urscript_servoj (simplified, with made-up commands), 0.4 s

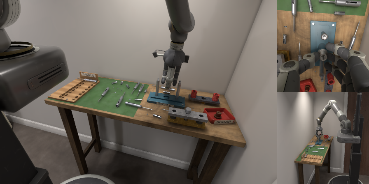R joints 54 49 11 95 -20 44 -46, 476 -401 935, 3 5 -100, 99 -10 3, 17, tips 0 -20 175, 30 15 177, 0 20 178, -30 15 177. Torso joints 886. Base. Camera -189 -354 1254, 85 14 -51, 18 -98 2
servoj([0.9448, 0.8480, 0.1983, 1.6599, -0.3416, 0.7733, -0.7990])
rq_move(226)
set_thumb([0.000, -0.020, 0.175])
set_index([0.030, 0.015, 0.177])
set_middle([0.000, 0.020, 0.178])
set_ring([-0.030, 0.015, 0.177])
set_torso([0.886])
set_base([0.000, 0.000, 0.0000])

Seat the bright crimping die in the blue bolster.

servoj([0.9319, 0.9345, 0.1829, 1.6470, -0.3302, 0.6749, -0.7661])
rq_move(251)
set_thumb([0.000, -0.016, 0.173])
set_middle([0.000, 0.013, 0.176])
set_base([0.000, 0.000, 0.0004])
